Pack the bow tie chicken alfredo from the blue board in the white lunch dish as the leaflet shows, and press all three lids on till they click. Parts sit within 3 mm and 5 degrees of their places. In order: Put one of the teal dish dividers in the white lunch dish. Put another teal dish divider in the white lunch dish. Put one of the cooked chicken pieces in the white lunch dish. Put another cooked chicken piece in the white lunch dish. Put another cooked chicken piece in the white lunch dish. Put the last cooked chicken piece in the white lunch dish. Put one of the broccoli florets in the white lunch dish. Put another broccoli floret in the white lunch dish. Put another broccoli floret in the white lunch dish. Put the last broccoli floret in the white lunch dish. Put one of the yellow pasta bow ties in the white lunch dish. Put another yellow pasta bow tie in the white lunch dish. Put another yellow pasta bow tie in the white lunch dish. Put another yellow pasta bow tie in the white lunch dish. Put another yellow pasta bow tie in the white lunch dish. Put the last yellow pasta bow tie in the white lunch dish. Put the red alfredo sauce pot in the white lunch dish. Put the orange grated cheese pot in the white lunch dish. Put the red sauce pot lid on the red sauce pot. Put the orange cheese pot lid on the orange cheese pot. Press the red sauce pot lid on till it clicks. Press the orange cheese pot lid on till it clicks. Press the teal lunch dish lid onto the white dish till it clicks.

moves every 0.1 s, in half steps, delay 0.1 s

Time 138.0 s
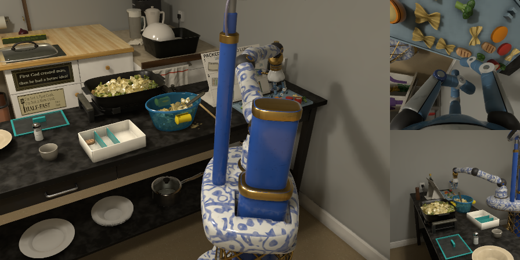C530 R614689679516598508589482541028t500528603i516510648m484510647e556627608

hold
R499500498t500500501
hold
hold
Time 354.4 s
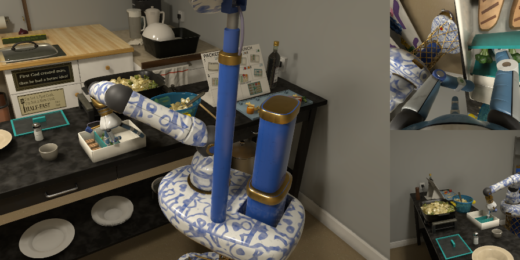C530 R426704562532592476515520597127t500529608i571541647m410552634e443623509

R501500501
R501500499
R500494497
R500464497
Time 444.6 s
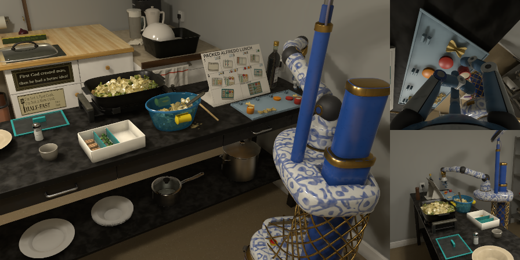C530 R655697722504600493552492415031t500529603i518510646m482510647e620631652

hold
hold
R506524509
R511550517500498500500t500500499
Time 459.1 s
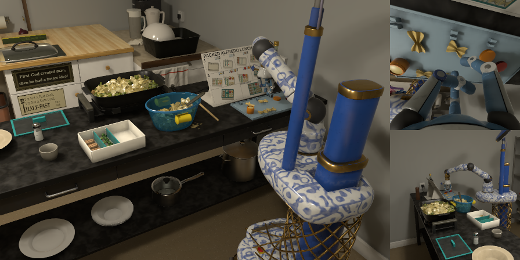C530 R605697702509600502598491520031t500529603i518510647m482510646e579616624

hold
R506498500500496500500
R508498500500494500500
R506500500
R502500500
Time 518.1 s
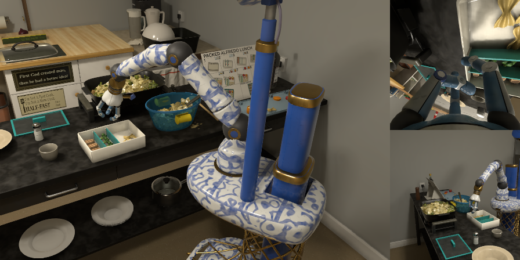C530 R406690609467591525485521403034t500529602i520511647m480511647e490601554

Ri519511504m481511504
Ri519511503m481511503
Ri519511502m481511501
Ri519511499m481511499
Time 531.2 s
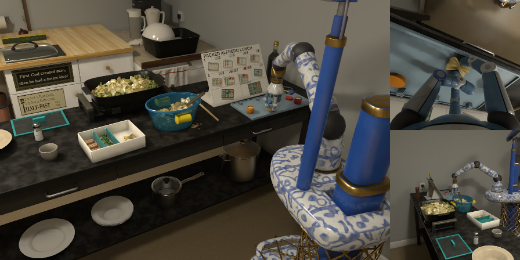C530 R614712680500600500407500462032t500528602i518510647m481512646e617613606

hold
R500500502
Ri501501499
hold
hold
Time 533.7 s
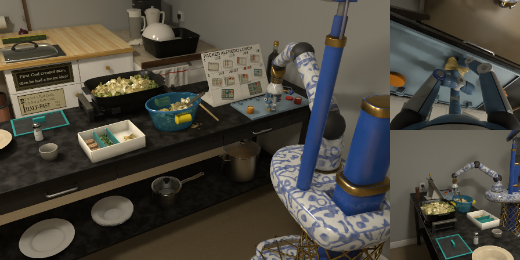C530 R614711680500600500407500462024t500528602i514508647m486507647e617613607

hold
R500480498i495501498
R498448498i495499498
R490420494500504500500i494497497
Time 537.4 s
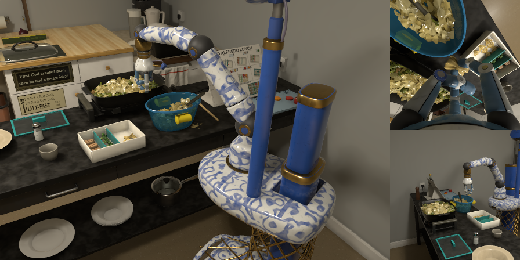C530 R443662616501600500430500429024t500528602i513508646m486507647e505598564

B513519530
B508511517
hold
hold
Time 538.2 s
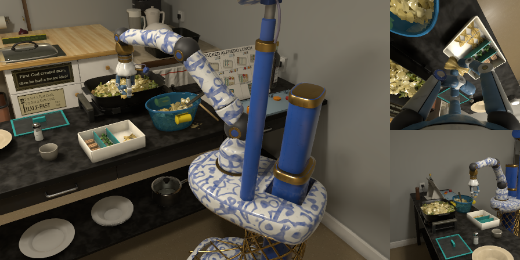C530 R431662607501600500434500425024t500528602i513508646m486507647e496598558

hold
hold
R488532492497506497500
R478568483493512493500
R469592477490520491500
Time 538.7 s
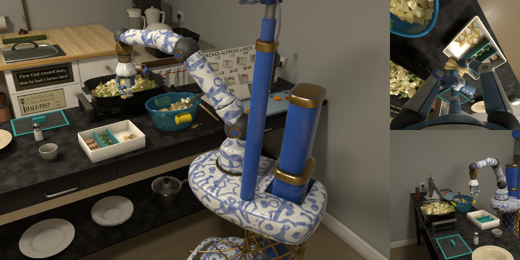C530 R430666606502600498432500427024t500528602i513508646m486507647e493601559

R468598476487524488500
R468598476485524489500
R469596477487522491500
R477576481491516495500
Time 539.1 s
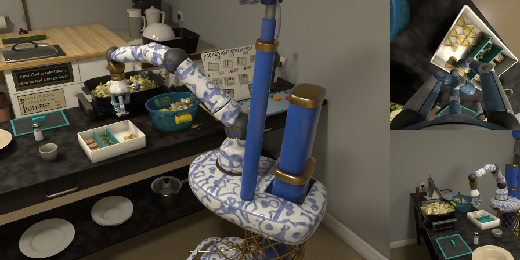C530 R423687601509599488421500439024t500528602i513508646m486507647e483614563

R482556487494510497500
R493528493
R499508499497502500500
hold
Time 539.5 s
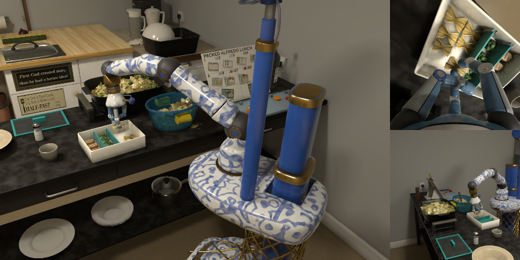C530 R421697598511598483417500444024t500528602i513508646m486507647e480619565

hold
hold
hold
hold
R497526500
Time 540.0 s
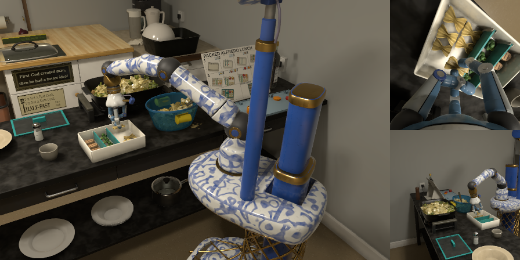C530 R421697598511598483417499445024t500528602i513508646m486507647e480619565

R496550499499500501500
R494558497
R494548497
R497536497501500501500
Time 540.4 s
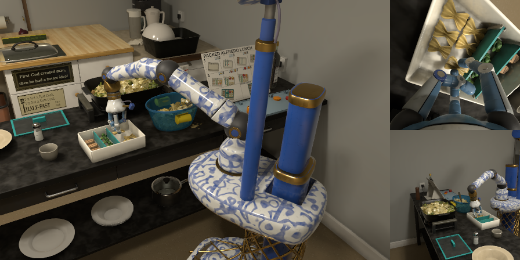C530 R420706598510598482417499445024t500528602i513508646m486507647e478623566

R501524496
R504512493
R507506490
R505502491
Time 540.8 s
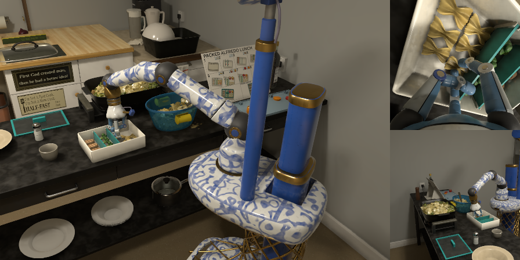C530 R420711596510598482417498445024t500528602i513508646m486507647e478623565

hold
hold
hold
Rt500500499i503502500m497502500
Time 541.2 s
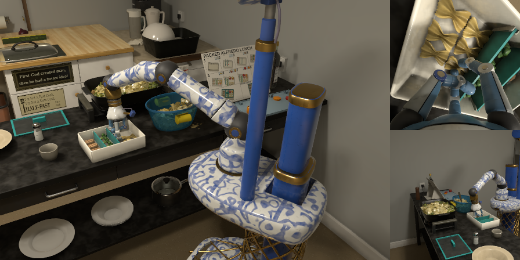C530 R420711596510598482417498445024t500528602i513508646m486507647e478622565

hold
Rt500500501
Ri503502499m497502500
Ri503502500m497502500
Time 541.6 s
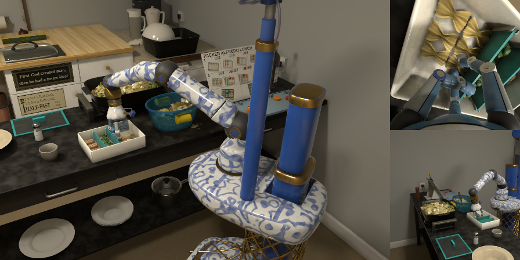C530 R420711596510598482417498445028t500528602i516510646m483509647e478622565

Ri504502501m497502500
hold
Rt500500499i501501501m499501500
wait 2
R499466501t500500501
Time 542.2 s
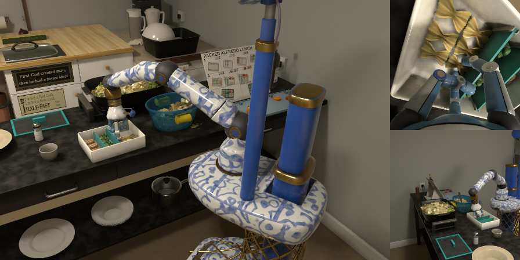C530 R420711596510598482417498445033t500528602i520512647m480511647e478622565

R493432502501500501500t500500501
R473422508514500508500
R454436512526500513500e497478465
R450460513525500512500e490496469
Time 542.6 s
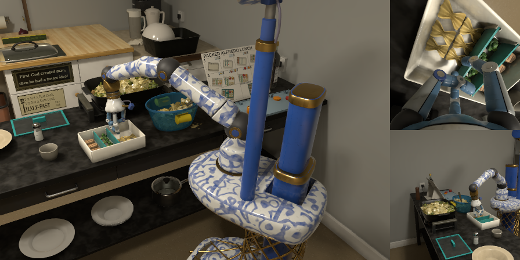C530 R416698597506599489417499445033t500528603i520512647m480511647e480617561

R457482512517500511500
R475496510
R492498503504500501500
hold
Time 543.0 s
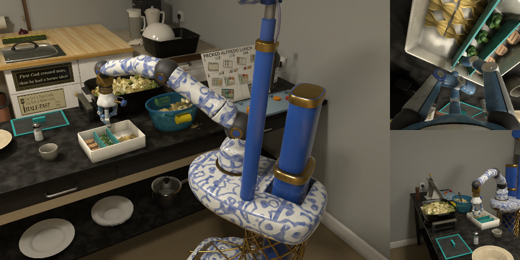C530 R409695599500600499417500444033t500528603i520512647m480511647e478619559

hold
hold
R517476505500520500500
R534454510500544500500
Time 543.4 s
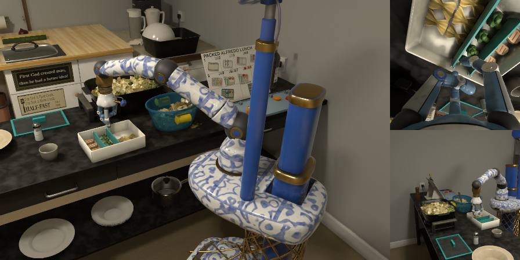C530 R409694599501600500416501446033t500528603i520512647m480511647e479617559

R543442512500560500500
R542442514500568500500
R540446512500572500500
R539446511500572500500
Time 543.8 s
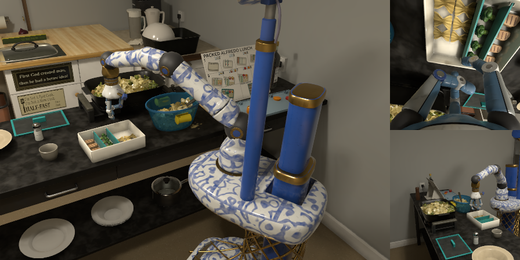C530 R417682602500600500401500488033t500528603i520512647m480511647e485608556

R537448513500570497500
R537448513500572497500
R539446511501570499500
R540442512500566500500
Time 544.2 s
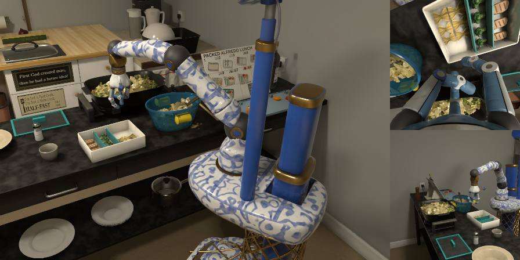C530 R427670605500600500411500545033t500528603i520512647m480511647e490602554

R536450511500552500500
R526464510500536500500
R513480504500518497500
hold
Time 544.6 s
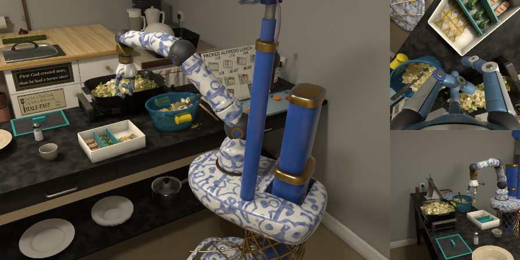C530 R432662607499600500427499568033t500528603i520512647m480511647e493599553

R500500500
hold
hold
hold
hold
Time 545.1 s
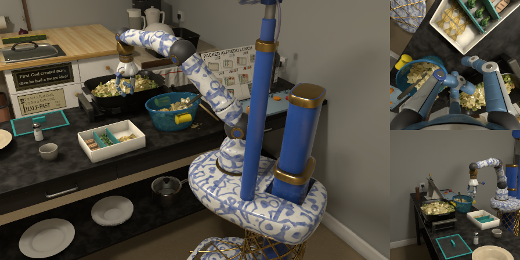C530 R432661607500600500427500569033t500528603i520512647m480511647e493599553

hold
Ri511506500m490506499
hold
Rm491506500
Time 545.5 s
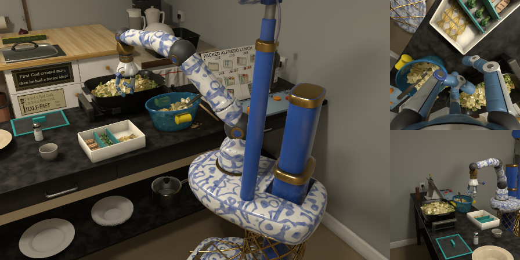C530 R432661607500600500427500569043t500528603i526516647m474514646e493599553

hold
hold
Rm499501500
hold
hold
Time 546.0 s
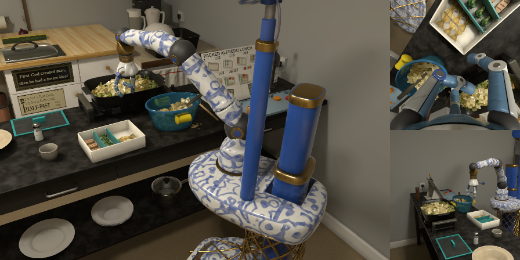C530 R432661607500600500427500569050t500528603i530518647m470518647e493599553

hold
B499499498
B497495492
B494490483
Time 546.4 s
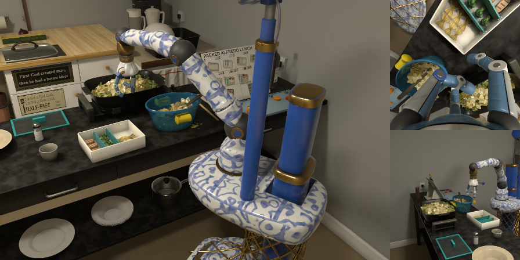C530 R434662608500600500428500569050t500528603i530518647m469518647e494599554

B490484474
B487479465
B484475457
B480471449
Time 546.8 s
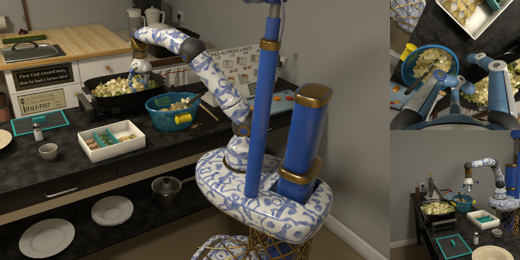C530 R452661624500600500435500576050t500528603i530518647m469518647e506599564

B477466442
B474462436
B473460432
B471458427
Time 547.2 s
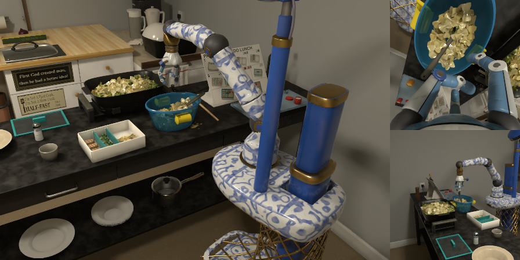C530 R489662649500600500450500587050t500528603i530518647m469518647e532599580

B469456424
B468454422
B469454422
B468454421
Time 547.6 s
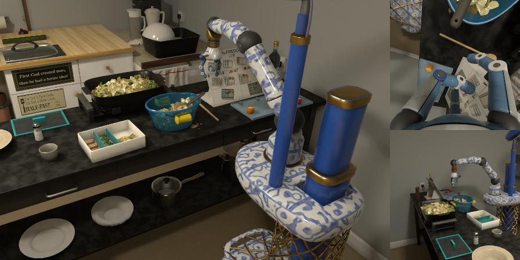C530 R541661669500600500471500596050t500528603i530518647m469518647e566599592

B468455423
B469457425
B472459429
B474462434
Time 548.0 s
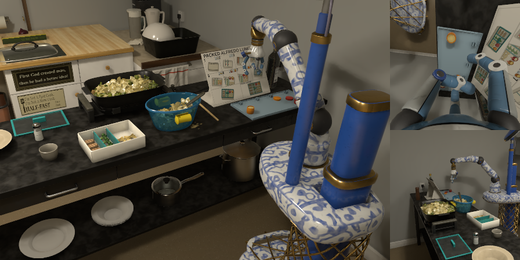C530 R600661677500600500495500600050t500528603i530518647m469518647e602599596

B476465440
B479468446
B482472453
B485477461
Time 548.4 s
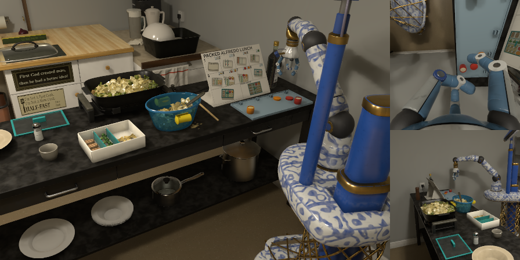C530 R634661676500600500509500600050t500528603i530518647m469518647e628599595

B488482470
B492487479
B496493488
hold
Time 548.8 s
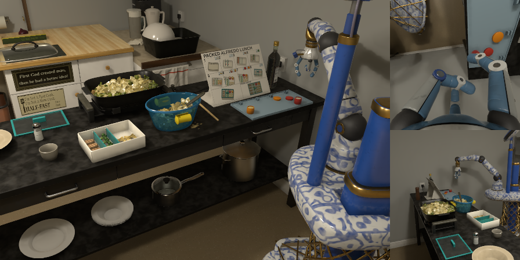C530 R650661673500600500516500599050t500528603i530518647m469518647e639599592

hold
hold
hold
R501516512496522501500
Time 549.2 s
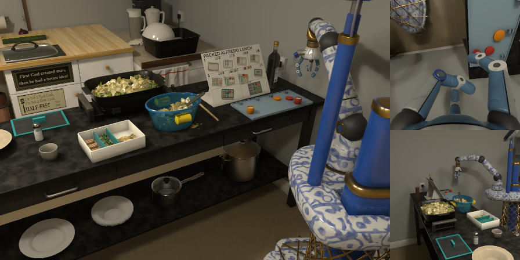C530 R650661673500600500516500599050t500528603i530518647m469518647e639599592

R502532526492544502500
R504540534490558502500
R503538532489564505500
R503536530490566509500
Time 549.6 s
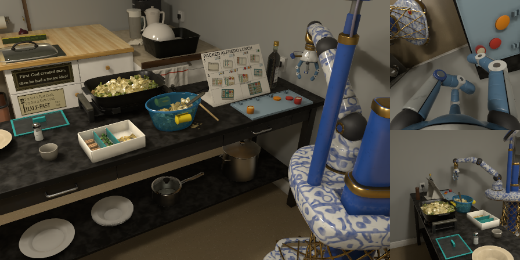C530 R650669679497600493552508585050t500528603i530518647m469518647e641609603

R505536530492566508500
R504534526494568510500
R502532524494568510500
R503530524494566512500
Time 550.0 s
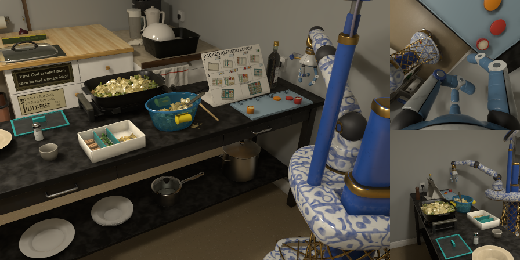C530 R650676684486599491585517550050t500528603i530518647m469518647e646619610

R504532526497566513500
R503530524499568513500
R503530522499568513500
R503530522501566512500
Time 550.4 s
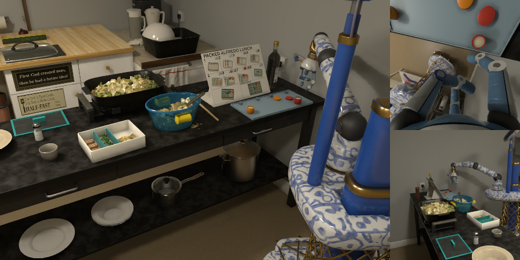C530 R650683690474597498596526504050t500528603i530518647m469518647e648621611

R503532524503568512500
R502534524505568511500e479482488
R502534524507568511500e475482487
R502536526509566510500e475484487
